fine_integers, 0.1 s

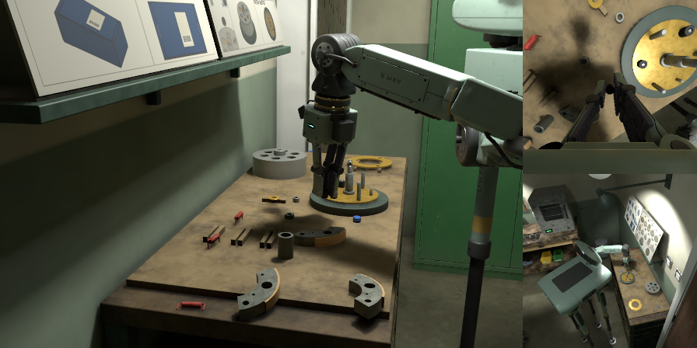R 584 -4 937, 4 -10 -99, -97 -26 -1, 12. Camera 994 932 1244, -28 -92 -27, -95 30 -1
58364,-390,93695,24467,-18814,1410,1219

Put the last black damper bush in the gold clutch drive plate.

53165,-2283,95386,24386,-18766,1311,719
